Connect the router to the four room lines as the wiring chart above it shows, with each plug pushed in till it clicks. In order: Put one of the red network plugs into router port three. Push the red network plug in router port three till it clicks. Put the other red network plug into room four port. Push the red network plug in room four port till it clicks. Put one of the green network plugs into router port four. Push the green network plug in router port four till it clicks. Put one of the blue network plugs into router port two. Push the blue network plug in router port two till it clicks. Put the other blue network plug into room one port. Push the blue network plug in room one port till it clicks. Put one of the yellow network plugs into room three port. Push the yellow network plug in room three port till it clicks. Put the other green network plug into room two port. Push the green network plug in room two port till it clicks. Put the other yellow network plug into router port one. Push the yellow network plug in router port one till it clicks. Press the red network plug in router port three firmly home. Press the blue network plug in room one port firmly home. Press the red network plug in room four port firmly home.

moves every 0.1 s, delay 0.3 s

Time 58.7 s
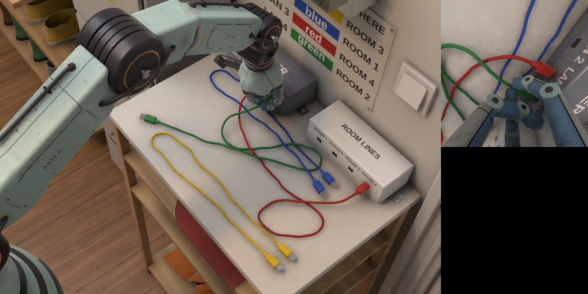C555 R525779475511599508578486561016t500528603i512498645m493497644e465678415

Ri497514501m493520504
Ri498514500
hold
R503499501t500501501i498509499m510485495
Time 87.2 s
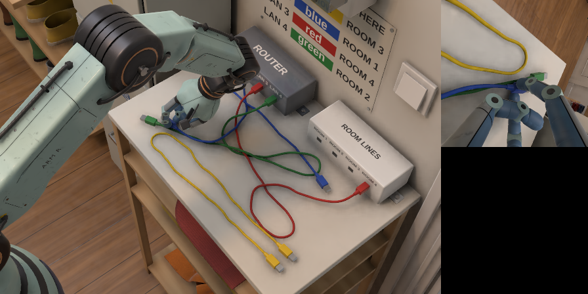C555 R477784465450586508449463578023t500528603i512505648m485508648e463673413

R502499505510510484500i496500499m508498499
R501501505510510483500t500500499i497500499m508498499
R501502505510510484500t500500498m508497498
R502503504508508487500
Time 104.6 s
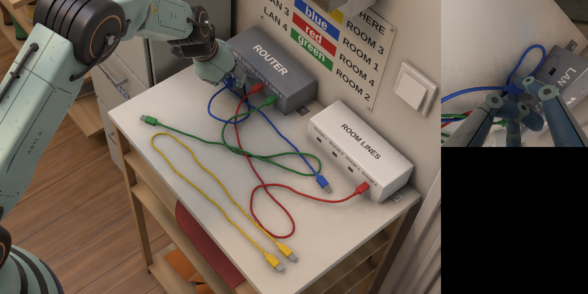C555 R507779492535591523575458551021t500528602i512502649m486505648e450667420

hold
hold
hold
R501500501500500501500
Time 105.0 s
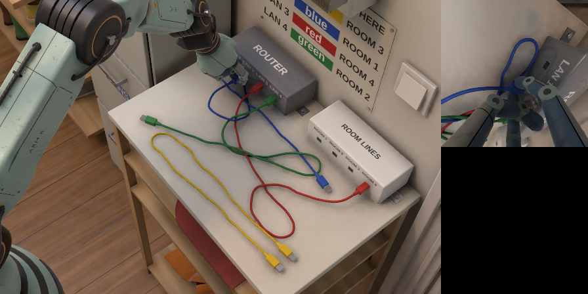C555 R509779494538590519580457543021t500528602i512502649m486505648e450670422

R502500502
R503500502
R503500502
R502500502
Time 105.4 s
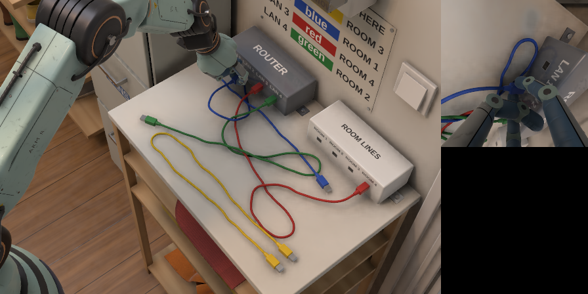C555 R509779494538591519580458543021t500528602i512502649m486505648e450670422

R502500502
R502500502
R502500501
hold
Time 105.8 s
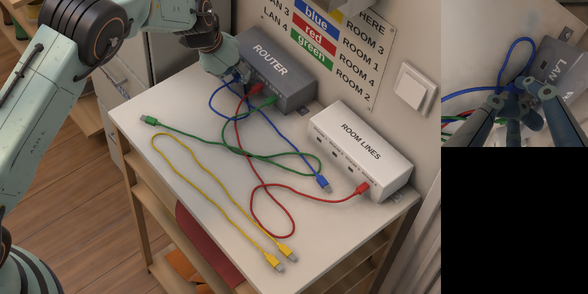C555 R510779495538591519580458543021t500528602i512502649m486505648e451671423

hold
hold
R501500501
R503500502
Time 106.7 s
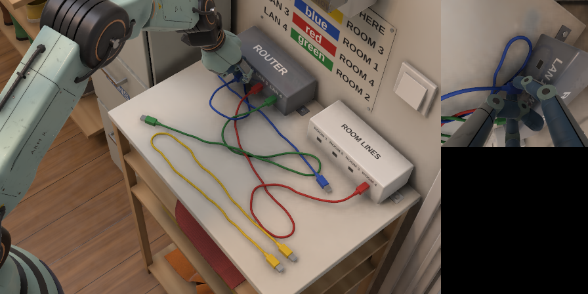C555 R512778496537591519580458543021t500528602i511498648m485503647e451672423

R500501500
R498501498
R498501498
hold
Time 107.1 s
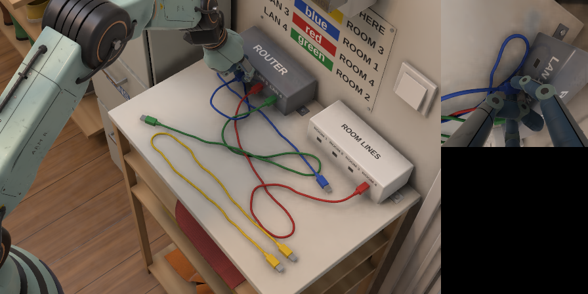C555 R512778496537591519580458543021t500528602i511496647m485503647e452673424

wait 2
R501500501
R502501502
R504501503
R506500504
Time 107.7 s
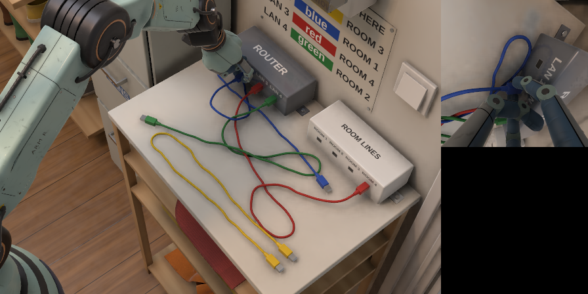C555 R512778496538591519580458543021t500528602i511499648m485505648e451672423

R506500504
R505501504501500500500
R504501503
hold
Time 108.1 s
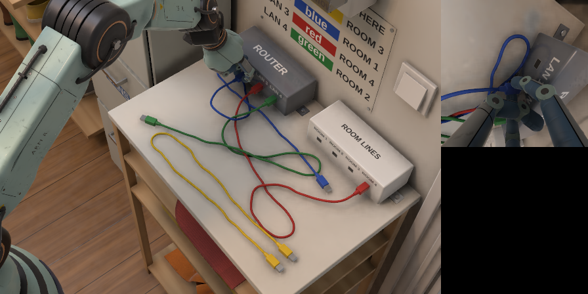C555 R512778497537591519580458543021t500528602i510497647m485503648e452673424

R499501500
R496501497
hold
R499500499
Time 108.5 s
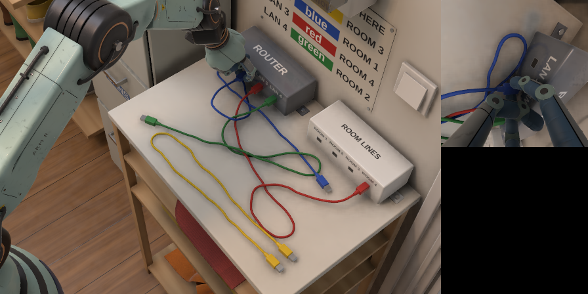C555 R513778497537591519580458543021t500528602i510495647m484503647e452674424

hold
hold
Rt500500499i508504500m498501500
Ri507504500m496502500
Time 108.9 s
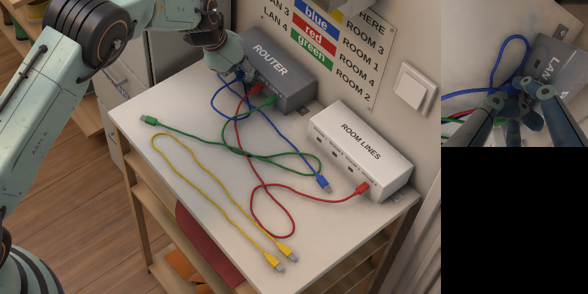C555 R512778497537591520580458543021t500528602i511499648m485506648e452673423

Rt500500501i507504500m495503500
Ri507505500m497502500
Ri503506499m500501499
Ri500506499m501501499
Ri499507499
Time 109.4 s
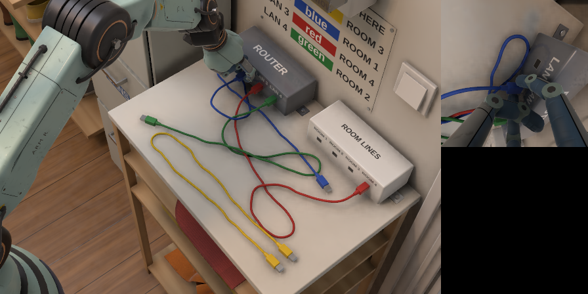C555 R512778497537591519580458543028t500528602i517503648m481508648e452673423

Ri498510500
Ri498512501
R501500500500500500500i499514502
Ri500515503
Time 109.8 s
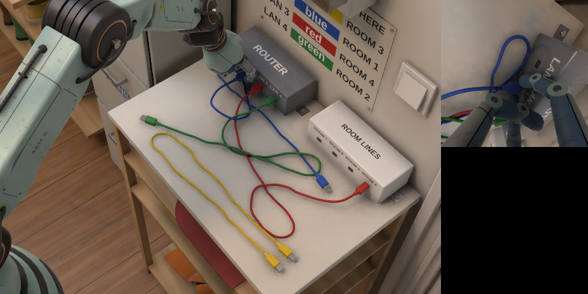C555 R512779496537591519580458543029t500528602i518506646m482509647e452673423

Ri501514503
R503499501500500501500i501512503
R501499499498498505500i501509502
R499499497495495509500i501507501
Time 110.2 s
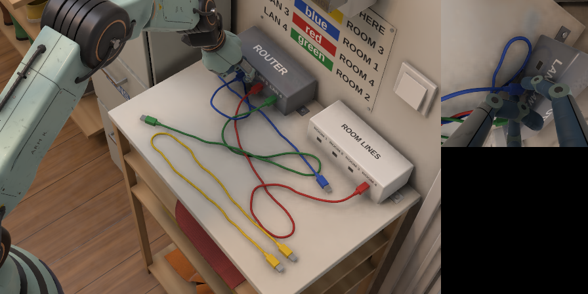C555 R511779496537591519580458544030t500528602i518510647m482509647e451672423

R498499495493494511500i500502498
R496500495493493512500i502496498
R494500495493493512500i500493497
R494500495494493511500m500501500
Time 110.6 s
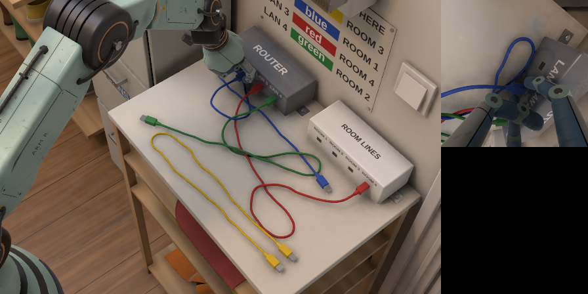C555 R511779495531594517580465549033t500528603i519516649m482509647e453673423

R497500497496496506500i499498499
Ri499500500
Rm500500499
hold
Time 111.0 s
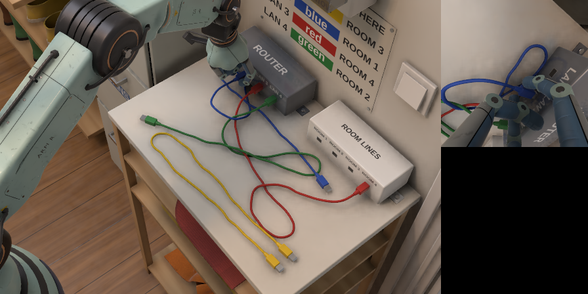C555 R508779493513599510579483560031t500528602i519511646m482510647e456677423

Ri493496501m508496500
Rm507496501
Ri493496501m507496501
Ri493496499m507496499
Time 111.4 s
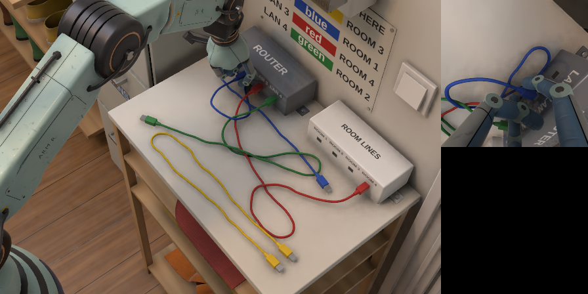C555 R508779492512599509578485561030t500528603i518510647m482510646e456678423

Rm505497499
Ri494497498m504497499
Ri491495497m506497498
Ri488494496m509496496
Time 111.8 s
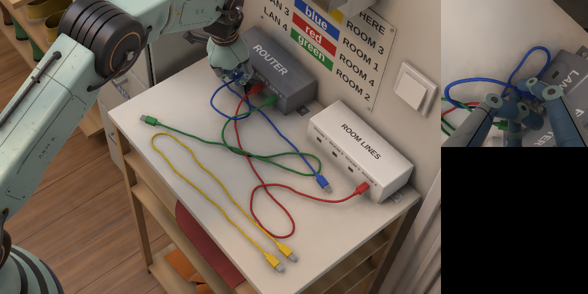C555 R508779492512599509578485561020t500528602i511506648m490506648e456678423

Rt500500499i487494494m511495494
Ri486494492m513495493
Ri487496493m515497492
R499500500500500501500t500500501i489497494m516498492
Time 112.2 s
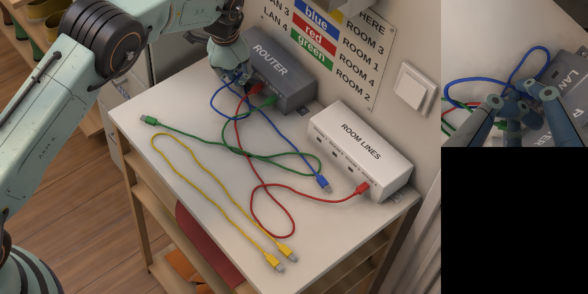C555 R508779493512599509578485561017t500528603i509505648m490504648e456678423

hold
hold
R502500501
R506499503
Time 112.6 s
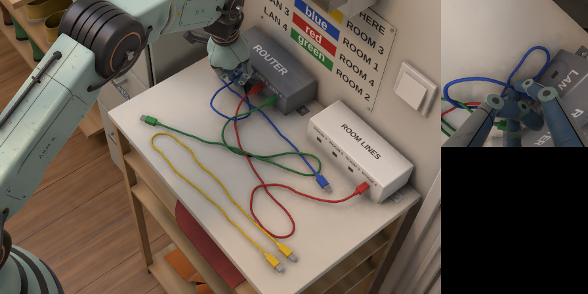C555 R508779493512599509578485561016t500528602i508504648m490504648e456678424

R507499504
R508499505
R508500506
R507500506
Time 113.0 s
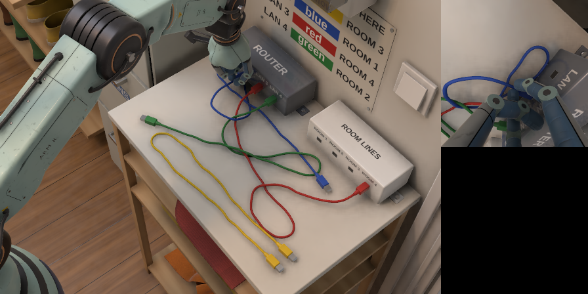C555 R509779493511599508578486561015t500528603i509502648m492502647e457680424

R507500505i496509500m501509502
R506500504i496513501m500515503
Ri498514501m498516504
Rt500500497i499514501m496517504
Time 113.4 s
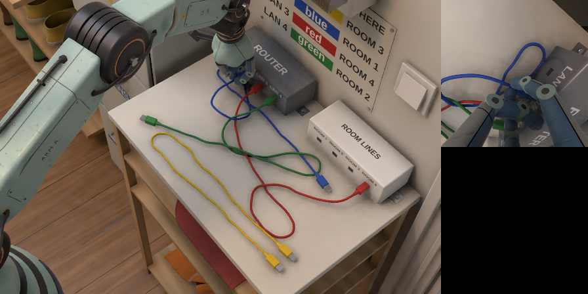C555 R511778495511599508578487561016t500528603i510496646m492495645e458683425

Ri498514501m498517504
hold
R504499503
R501499500
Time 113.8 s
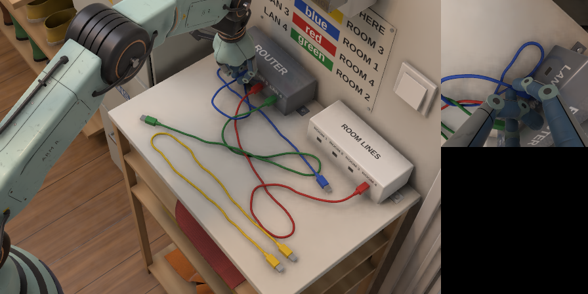C555 R511779495510599508578487561016t500528601i510500646m490500646e458683425

R497500497
R498500497
hold
Rt500500503i495493499m506493496
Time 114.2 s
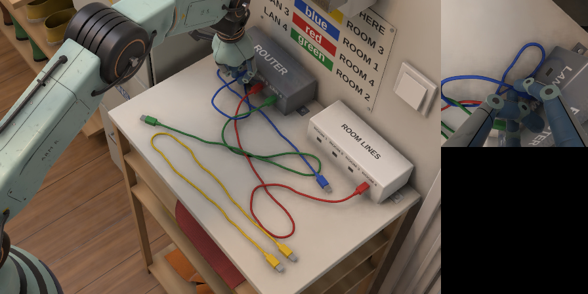C555 R510779494511599508578487561018t500528600i510505647m490505648e457681424

Rt500500502i494490498m507491495
R502500501t500500499i505500499m495502499
Ri506506500m495508500
Ri503510500m497512500
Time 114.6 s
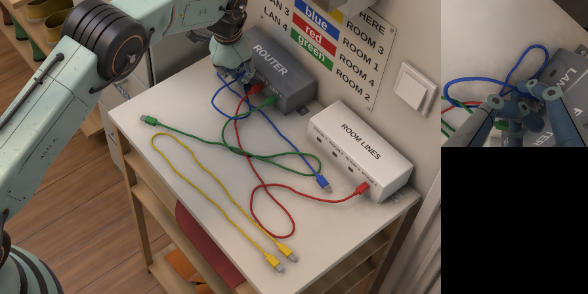C555 R509779493511599508578486561020t500528601i510508648m490508649e457680424

Ri502513499m495514501
Ri502514498m492515502
Rt500500501i502512498m489512503
Ri506507499m496499502
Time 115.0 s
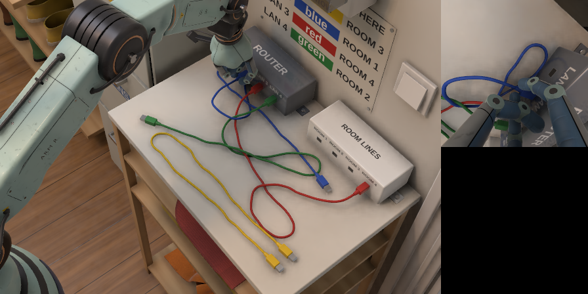C555 R510779493511599509578486561025t500528600i514508648m487510647e457680424

Rt500500502i505497501m502492501
Rt500500502i503492501m504489498
Ri500491501
Ri499494500m500496497
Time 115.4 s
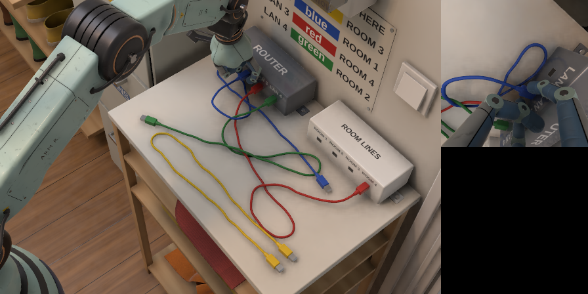C555 R510779493511599509578486561043t500528600i517522646m478523650e457680424

Ri499496500
Ri500498500m499499499
R499498499
R493491492
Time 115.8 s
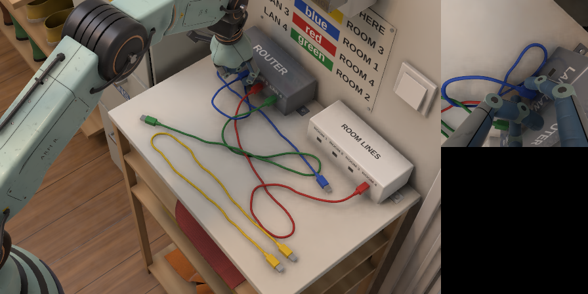C555 R510779493511599509578486561034t500528602i520514647m482512648e457680424

R487483482500503499500
R491481470501511498500
R499484462502519497500
R508491460502524497500
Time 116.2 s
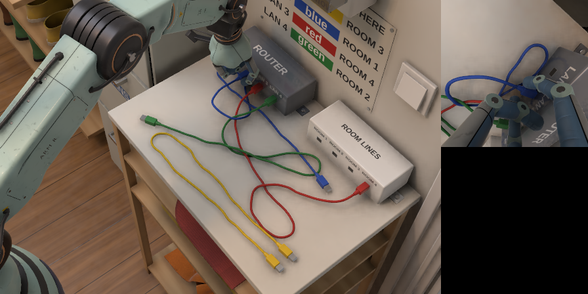C555 R509777492511599509578486561033t500528602i520512647m481512647e456677423

R515497462501527496500
R518500463500529495500
R519501464500529495500
R520501466500528495500
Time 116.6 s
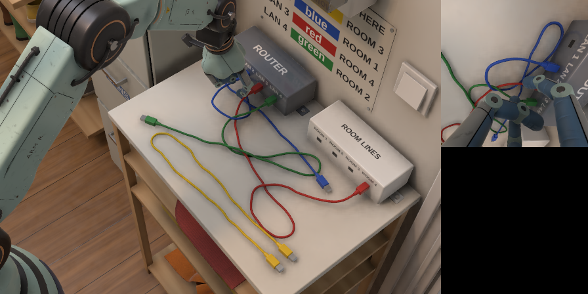C555 R508771477517598508590481539033t500528602i520512647m481511647e453662414

R522501466499529495500
R525502469499529495500
R530503471498529495500
R534503474497529495500
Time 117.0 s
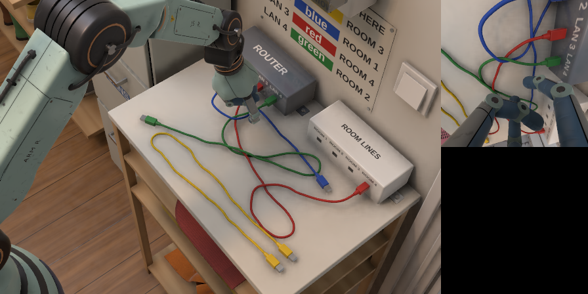C555 R516771461526597500597474497033t500528602i520512647m481511647e455659408

R536503476497529495500
R537504477497528495500
R536504478497528495500
R535504479496525496500
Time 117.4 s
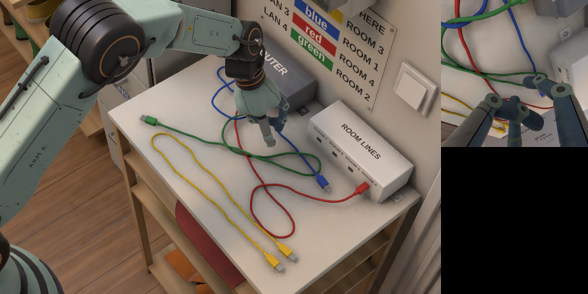C555 R531772447529594484582467453033t500528602i520512647m481511647e463665407

R533503479496522497500
R527503483497515498500
R521502487499509498500
R511501493
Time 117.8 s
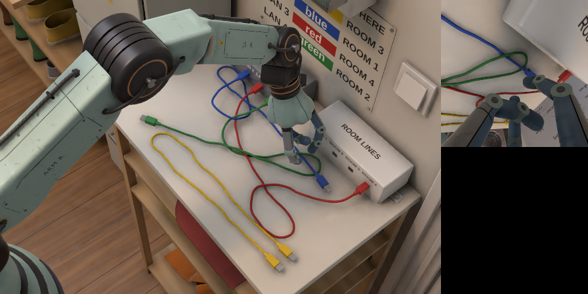C555 R545773438525592470559461429033t500528602i520512647m481511647e470675408

hold
hold
hold
R500500500
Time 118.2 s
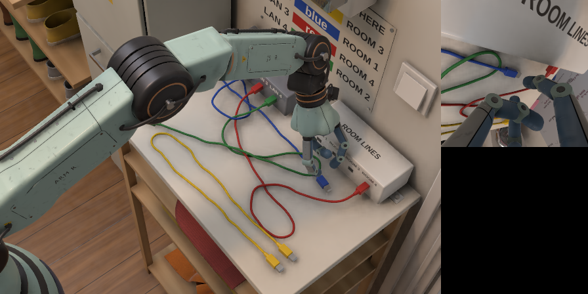C555 R553774431522591464546458422033t500528602i520512647m481511647e475684407

R500502500
R499510500501500498500
R497518500502501496500
R497522499502501496500
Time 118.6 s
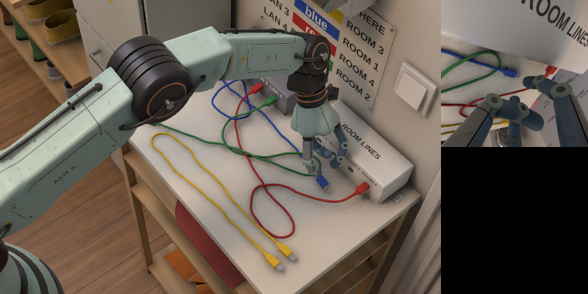C555 R553774432522591464546458422033t500528602i520512647m481511647e475683407

R498521500502500497500
R500516500
R500511500
R500507499
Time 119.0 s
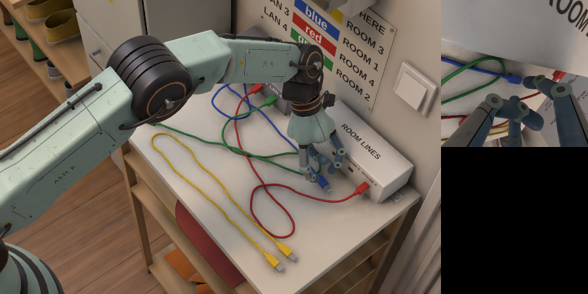C555 R553781431526590466544458421033t500528602i520512647m481511647e475684407

hold
R500500500
Rm499500500
Ri492495500m507495500
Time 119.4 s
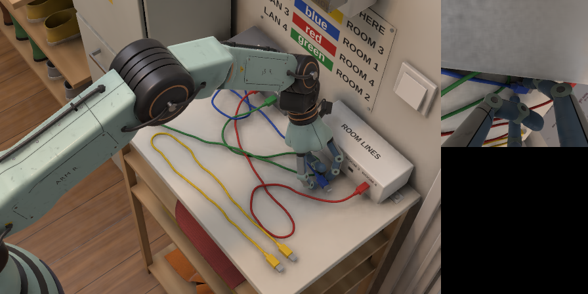C555 R553786431527590467543458420033t500528602i520512647m481511647e476686408

Ri491495499m509495499
Ri490494498m509495499
Ri489494496m509494498
Ri489494496m509494498
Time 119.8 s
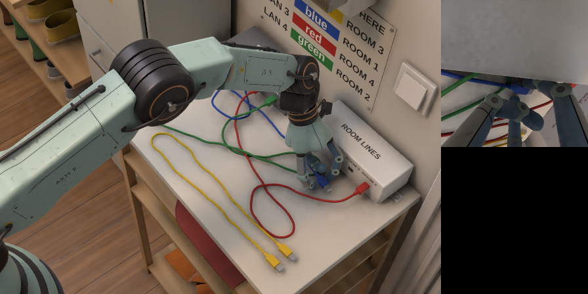C555 R553786431527590467543458420029t500528602i517510647m483510647e476686408

Ri489495496m510494497
Ri490498496
Ri490500497m510494496
hold
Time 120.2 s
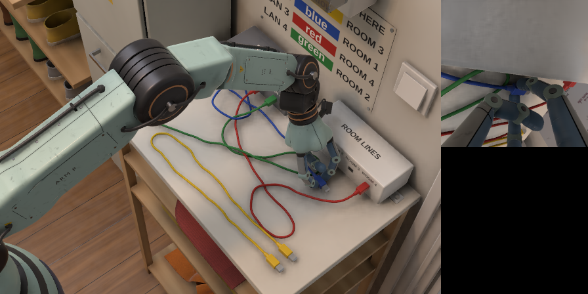C555 R553785431527590467543458420022t500528602i512504647m486508648e476686408

hold
R498491499500499500500m510493495
R495480498500496501500i490501496
R492478497500489501500
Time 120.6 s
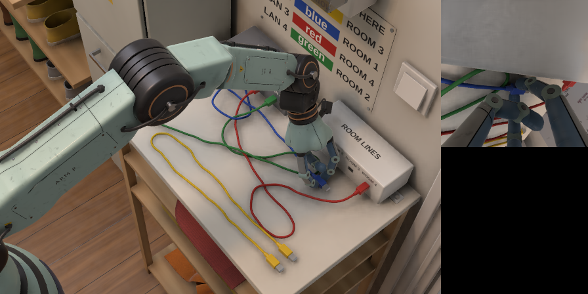C555 R553785431527590467543458420022t500528602i512504647m486508649e476686408

R490483496499482501500
R489487496499479501500
R488490497500478501500
R488493499500478501500
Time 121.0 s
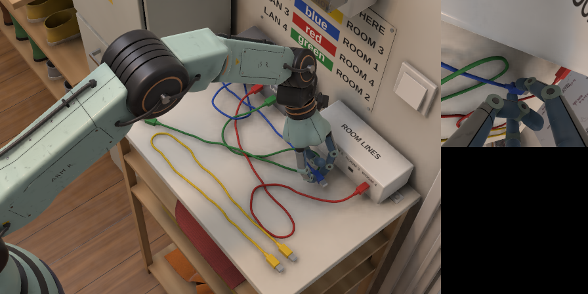C555 R551779431529591469550458424022t500528602i511504647m485504648e473678406

R489495501499479501500
R490497502499479501500
R491498503500478501500
R491499503500478500500
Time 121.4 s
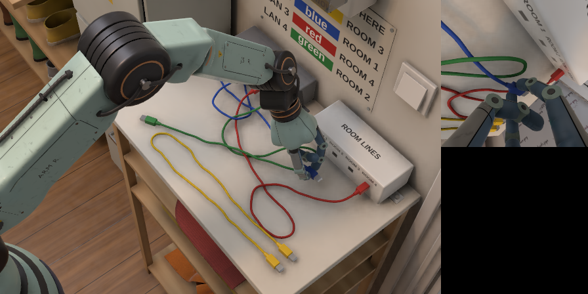C555 R545774430538590480574458448022t500528602i511506647m485503648e467664401

R491500503500478500500
R492500503500478501500
R493500504500478501500
R493500504500479500500
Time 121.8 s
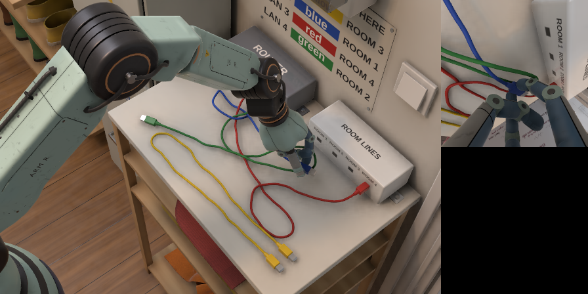C555 R542774431542590491586457472022t500528602i511506647m485503648e464659398

R494501504500479500500
R495501505500478500500
R496502506500477501500
R497503507500478501500
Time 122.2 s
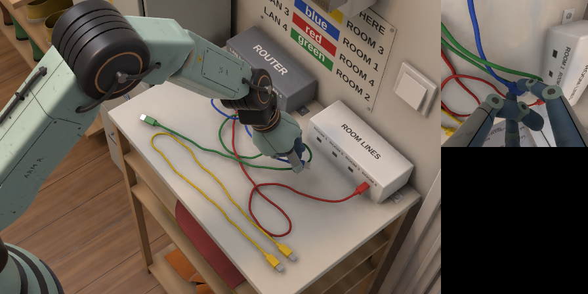C555 R539774434543590504590457501022t500528602i511506647m485503648e462656395

R499504508499478500500
R503508515499479499500
R509512521499482499500
R512512520499486500500
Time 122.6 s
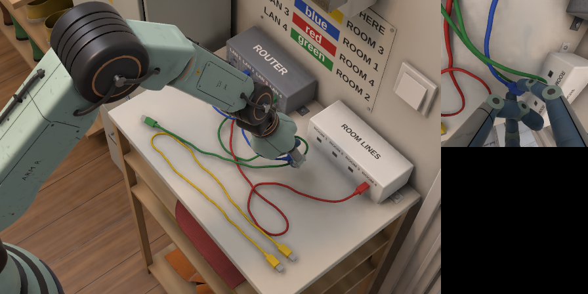C555 R537774436539591517585458531022t500528602i511506647m485503648e463655393

R511509515500490500500
R506504507
R502502502500498500500
R500500500500499499500
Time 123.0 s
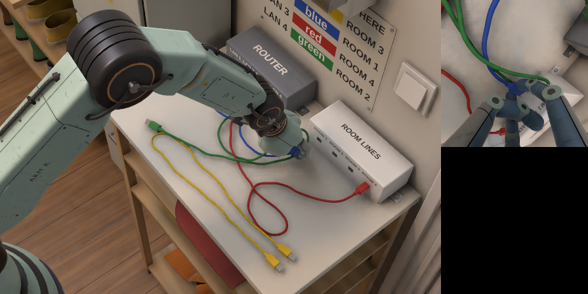C555 R541779445533591525573458554022t500528602i511506647m485502648e468662396

hold
R500499500
hold
hold
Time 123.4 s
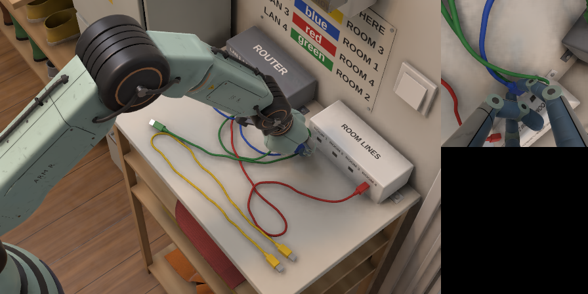C555 R542780446533591526571458556022t500528602i511506647m485502648e469663396

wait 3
R501500500
R503499500498496499500
R506499499495491498500
R507499499494490497500
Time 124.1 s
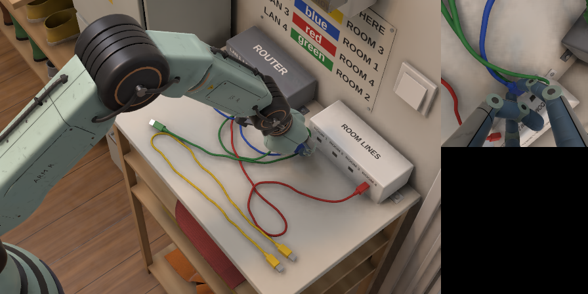C555 R542780446534590526571457556022t500528602i511506647m485502648e469663396

R506499499495490497500
R506498500495490497500
R506499499495491497500
R504500500497494498500
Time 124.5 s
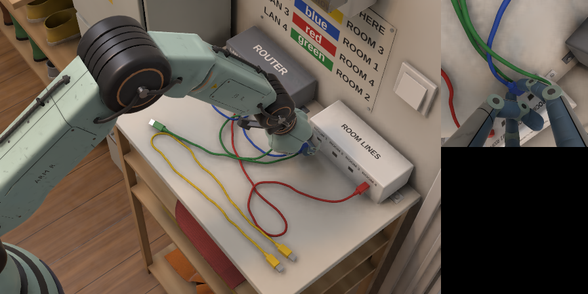C555 R544779445533591525564459565022t500528602i511506647m485502648e469664396

R502500500
hold
hold
R500500500499497499500
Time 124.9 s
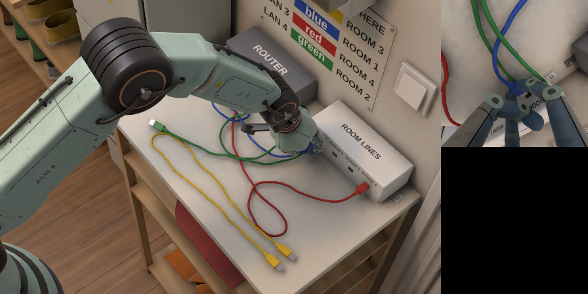C555 R546779445534591523553461575022t500528602i512506647m485502648e470664396

R501500501497494498500
R502500502498495498500
R503500502
R503500502
